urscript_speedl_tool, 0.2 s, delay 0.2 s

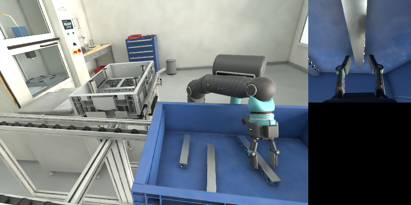R 301 443 365, -3 90 -43, 100 6 4, 50. Camera 1330, -5 46 89, 99 11 0

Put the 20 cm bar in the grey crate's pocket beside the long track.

speedl(in_tool([0.001, 0.001, 0.004, 0.00, 0.00, 0.00]), a=5)
rq_move(123)
